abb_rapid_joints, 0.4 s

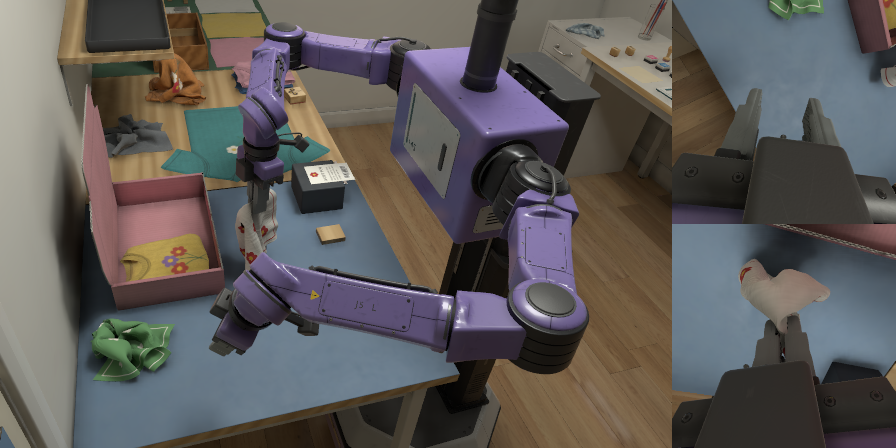R joints 90 36 92 111 -58 -109 87, 454 -76 168, 8 2 -100, 38 -93 1, 9. L joints 98 64 80 96 -51 -73 15, 572 254 186, 24 -43 -87, -58 -79 23, 42. Torso joints 729. Base. Camera 631 825 896, -28 -71 -64, -95 31 7
T_ROB_R: MoveAbsJ [89.9,36.4,92.0,111.0,-58.3,-109.2,87.3], vmax, fine, tool0;
T_ROB_R: g_MoveTo 8.5;
T_ROB_L: MoveAbsJ [98.2,64.0,80.5,96.2,-50.7,-73.2,14.9], vmax, fine, tool0;
T_ROB_L: g_MoveTo 42.1;
Set_torso [728.7];
Set_base [0.0,0.0,0.0];

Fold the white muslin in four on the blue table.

T_ROB_R: MoveAbsJ [88.4,42.3,96.5,109.8,-59.5,-112.4,67.2], vmax, fine, tool0;
T_ROB_R: g_MoveTo 5.2;
T_ROB_L: MoveAbsJ [98.4,64.0,80.6,96.2,-50.5,-73.6,15.1], vmax, fine, tool0;
Set_torso [726.4];
